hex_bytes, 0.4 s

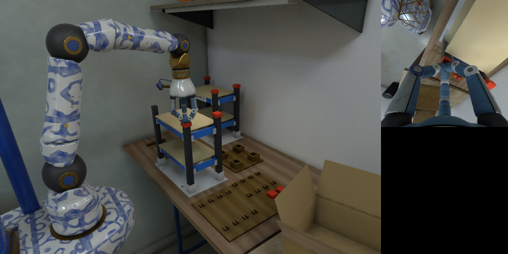R -44 347 873, 0 100 0, 85 0 53, 0, tips 0 -6 143, 5 4 143, -5 4 143. Base. Camera 649, -3 40 92, 100 7 0

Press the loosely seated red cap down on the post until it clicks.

7E08236A2800800800E6C8006DD87C9518C18C96B28C28C7800800800
